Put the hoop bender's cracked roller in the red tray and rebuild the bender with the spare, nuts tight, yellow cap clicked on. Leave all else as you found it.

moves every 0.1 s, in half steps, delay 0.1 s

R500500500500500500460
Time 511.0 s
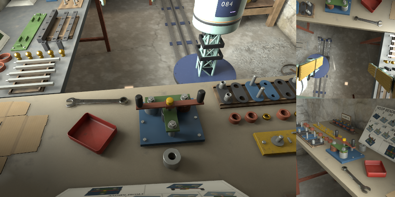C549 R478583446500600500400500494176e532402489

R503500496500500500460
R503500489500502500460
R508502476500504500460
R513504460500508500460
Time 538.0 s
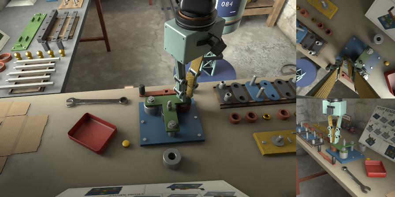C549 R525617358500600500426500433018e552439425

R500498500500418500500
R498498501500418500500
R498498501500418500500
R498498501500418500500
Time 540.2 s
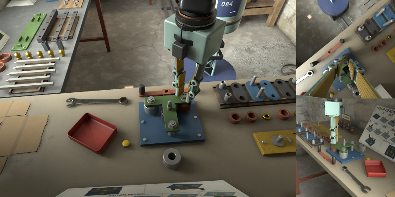C549 R525617358500600500562500421028e552439425

R500500500500582500500
R500500500501582502500
R500500500501582502500
R500500500500582500500
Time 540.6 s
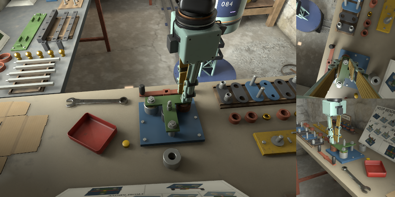C549 R525617358500600500504500400028e553439425

R500500500500580500500
R500498500500582500500
R500500500500582500500
R500500500500582500500
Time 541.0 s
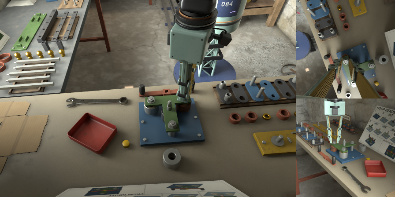C549 R525617358500600500446500416028e553439425

R500500500500582500500
R500500500500582500500
R500500500500582500500
R500500500500582500500
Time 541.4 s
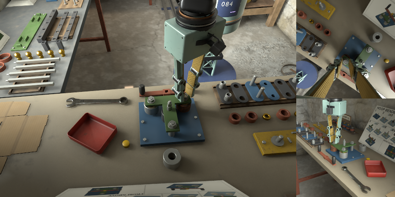C549 R525617358500600500410500456028e553439425

R500500500500580500500
R500500500500582500500
R500500500500582500500
R500500500500582500500
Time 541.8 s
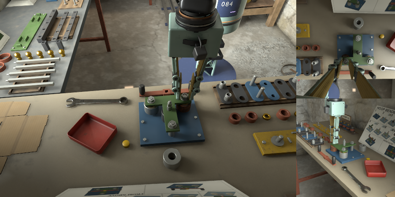C549 R525617358500600500401500516028e553439425

R500500500500582500500
R500500500500580500500
R500500500500580500500
R499500498500582500500
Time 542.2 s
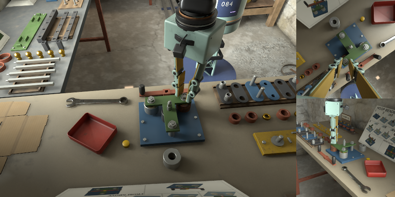C549 R525617358500600500429500570028e553439425

R500500500500582500500
R500500500500582500500
R500500500500582500500
R500500500500582500500
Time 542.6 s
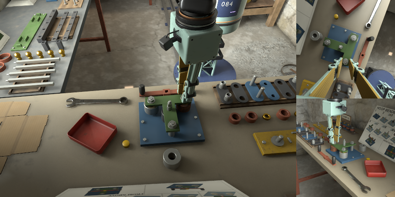C549 R525617358500600500490500600028e553439425

R500500500500582500500
R500500500500582500500
R500500500500580500500
R500500500500580500500
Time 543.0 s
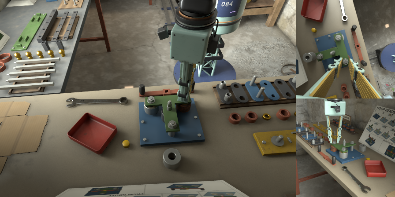C549 R525617358500600500543500590028e553439425

R500500500500582500500
R499500498500572500472
R500500500500542500500
R500500500500516500500
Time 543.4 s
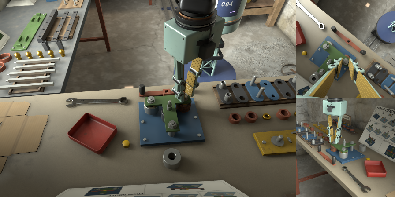C549 R525617358500600500586500551028e552439425

hold
hold
hold
hold
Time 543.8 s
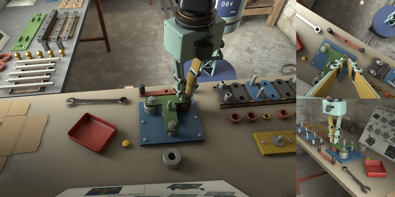C549 R525617358500600500589500545018e552439425

R499500498498466501500
R499500498498432501500
R499500498500418500500
R499500498500416500500
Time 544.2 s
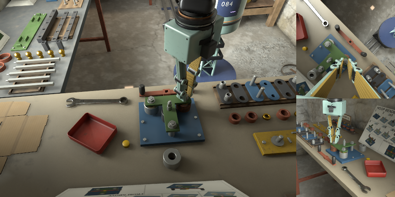C549 R525617358500600500571500571018e552439425

R499500498498416501500
R499500498500416500500
R500500500500418500500
R500500500498418501500
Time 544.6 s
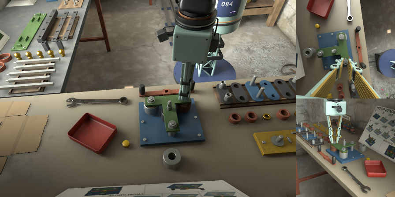C549 R525617358500600501516499599018e552440425

R500500500500418500500
R500500500500418500500
R500500500500418500500
R500500500500418500500
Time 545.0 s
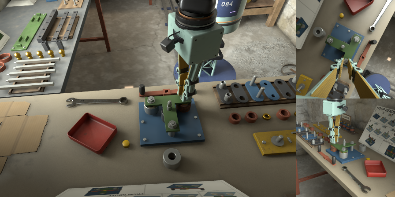C549 R525617358500600500456500590018e553439425

R500500500500418500500
R500500500500418500500
R500500500500418500500
R500500500500418500500
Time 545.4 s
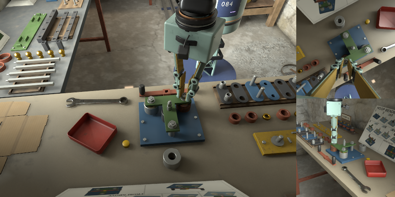C549 R525617358500600500412500548018e553439425

R500500500500418500500
R500500500500418500500
R498500501500418500500
R498500501500418500500
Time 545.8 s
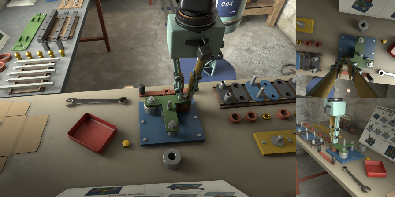C549 R525617358500600500401500487018e553439425

R498500501500418500500
R498500501500418500500
R498500501500420500500
R498500501500418500500
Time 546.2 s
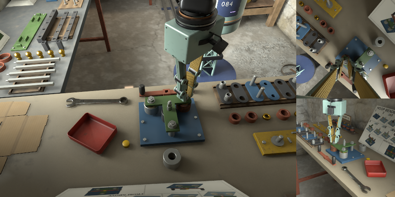C549 R525617358500600500426500432018e553439425

R498500501500418500500
R498500501500418500500
R497500499500418500500
R497500499498420501500
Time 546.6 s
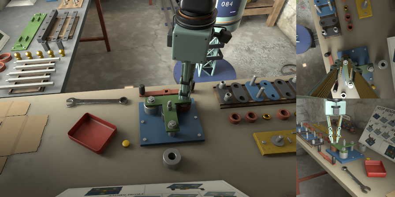C549 R525617358501600500479500402018e553439425

R497500499498418501500
R497500499500418500500
R497500499500418500500
R497500499498418501500
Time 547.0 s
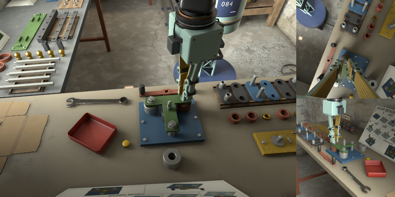C549 R525617358501600500539500408018e552439425

R497500499498418501500
R497500499498428501510
R499500498498456501500
R499500498500484500500
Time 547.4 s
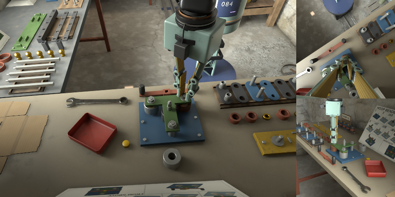C549 R525617358500600500583500444025e553439425

hold
hold
hold
hold
R500500500498534501500
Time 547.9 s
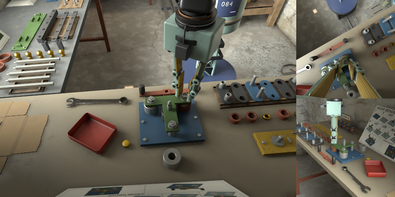C549 R525617358500600500584500445028e552439425

R500500500498568501500
R500500500500582500500
R500500500502582499500
R500500500500582500500
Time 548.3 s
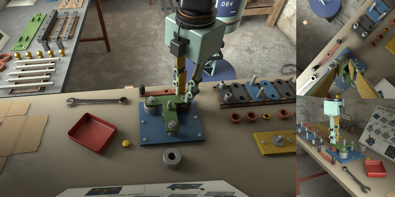C549 R525617358500600500556500417028e553439425

R500500500500582500500
R500500500500582500500
R500500500500582500500
R500498500500582500500
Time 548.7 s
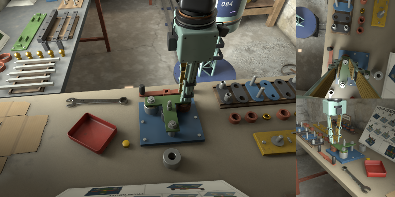C549 R525617358500600500497500400028e553439425

R500498500500582500500
R500500500500582500500
R500502500500582500500
R500500500500582500500
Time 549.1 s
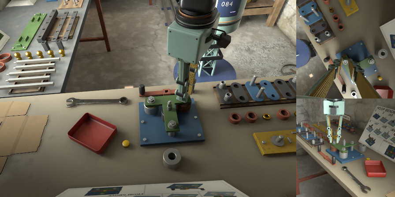C549 R525617358500600500440500420028e553439425

R500500500502582499500
R500500500500580500500
R500502500500580500500
R500500500500582500500
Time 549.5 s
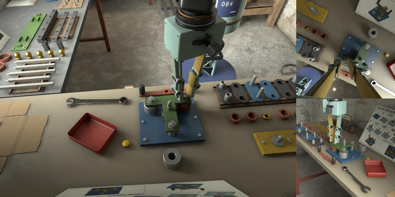C549 R525617358500600500403500477028e553439425

R500500500500582500500
R500500500500582500500
R500498500500582500500
R500500500500582500500
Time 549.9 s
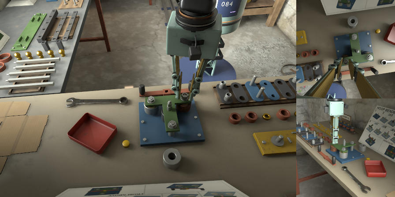C549 R525617358500600500405500531028e553439425

R500500500500582500500
R500500500500580500500
R500500500500582500500
R500500500500582500500
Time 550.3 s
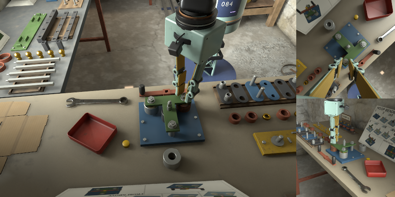C549 R525617358500600500440500580028e553439425

R500500500500582500500
R500500500500582500500
R500500500500582500500
R500500500500582500500
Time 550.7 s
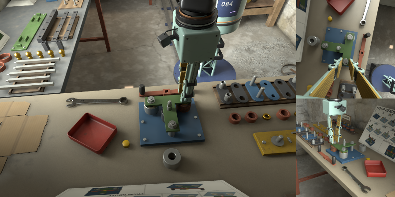C549 R525617358500600500498500600028e553439425

R500500500500582500500
R500500500500580500500
R500500500500580500500
R500500500500582500500
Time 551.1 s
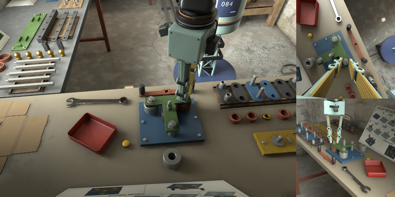C549 R525617358500600500556500583028e553439425

R500500500500572500472
R500500500500542500500
R500500500500516500500
R500500500500504500500
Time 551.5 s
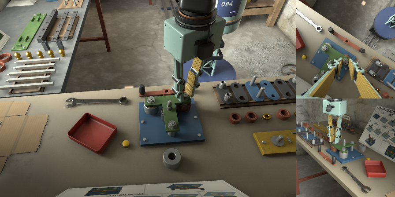C549 R525617358500600500589500546023e552439425

hold
hold
R499500498
hold
hold
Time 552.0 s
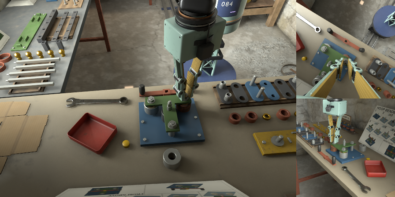C549 R525617358500600501589499545018e553439425

R499500498498466501500
R499500498498430501500
R499500498498416501500
R499500498500418500500
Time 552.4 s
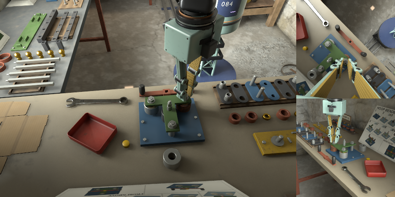C549 R525617358500600500570500571018e553439425

R499500498500418500500
R499500498500416500500
R500500500500416500500
R500500500500416500500
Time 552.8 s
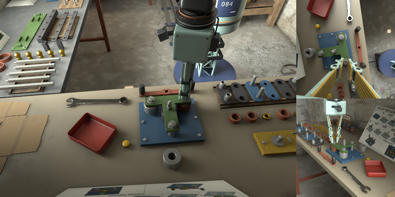C549 R525617358500600500516500599018e553439425

R500500500500418500500
R500500500500418500500
R500500500500418500500
R500500500500418500500
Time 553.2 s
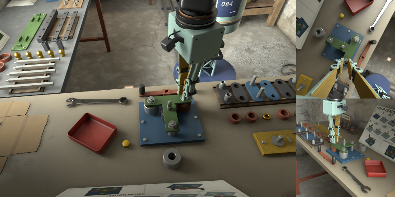C549 R525617358500600500456500590018e553439425

R500500500500418500500
R500500500500418500500
R500500500500418500500
R500500500500418500500
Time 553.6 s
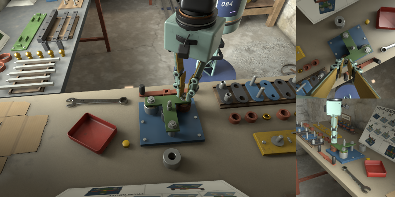C549 R525617358500600500412500548018e553439425

R500500500500418500500
R500500500500418500500
R500500500500418500500
R498500501500418500500
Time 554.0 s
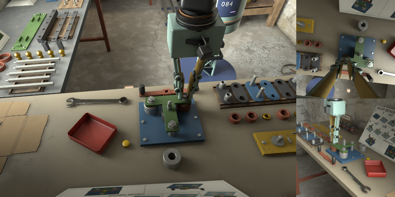C549 R525617358500600500402500480018e553439425

R498500501500418500500
R498500501500420500500
R500500500500418500500
R500500500500418500500
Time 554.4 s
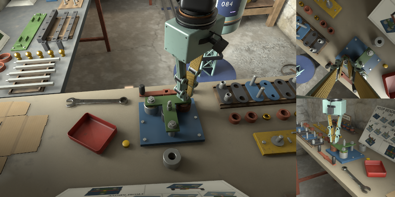C549 R525617358500600500426500433018e553439425

R498500501500418500500
R497500499500418500500
R497500499500418500500
R497500499500418500500
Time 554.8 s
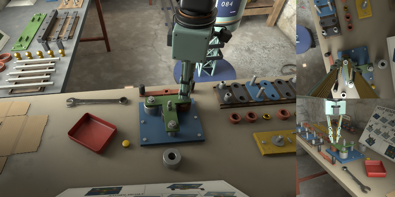C549 R525617358500600500479500402018e553439425

R497500499498418501500
R497500499498418501500
R497500499500418500500
R499500498500418500500
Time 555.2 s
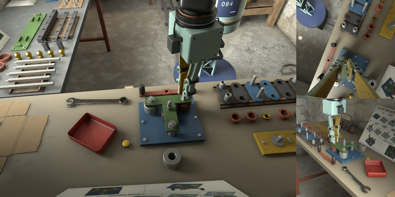C549 R525616358501600500546500411018e553439425

R499500498498418501500
R497500499498428501510
R497500499500458500500
R499500498500484500500
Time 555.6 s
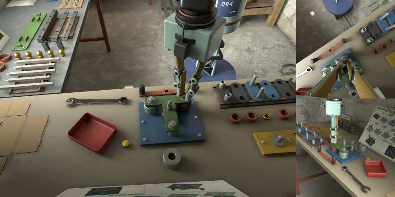C549 R525616358500600500582500443019e553439425

hold
R500500500
hold
hold
hold
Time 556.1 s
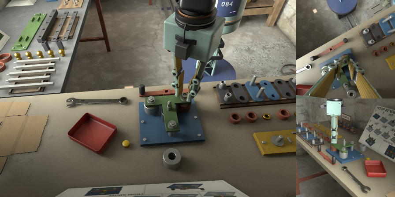C549 R525616358500600500584500445028e552439425

hold
R500500500500534500500
R500500500500568500500
R500500500500582500500
R500500500500582500500
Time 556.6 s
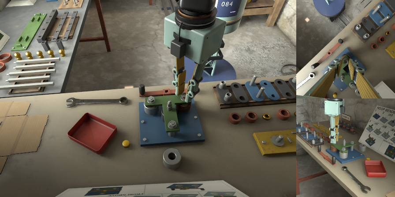C549 R525616358500600500555500417028e552439425

R500500500501582502500
R500500500501582502500
R502500499500582500500
R500500500500582500500
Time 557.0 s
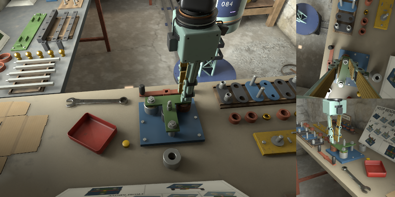C549 R525616358500600500505500400028e553439425

R500500500500582500500
R500500500500582500500
R500500500500582500500
R500500500500582500500
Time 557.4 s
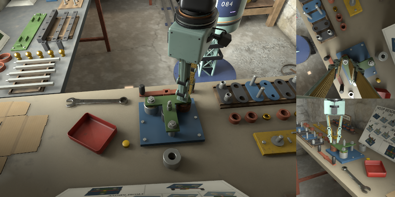C549 R525616358500600500440500420028e553439425

R500500500500582500500
R500500500500580500500
R500500500500582500500
R500500500500582500500
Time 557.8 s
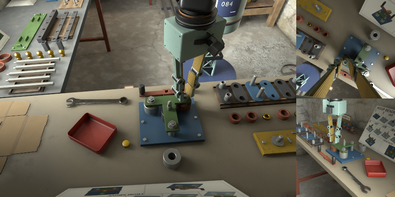C549 R525616358500600500407500462028e553439425

R500500500500582500500
R501500502500582500500
R501500502500582500500
R500500500500580500500
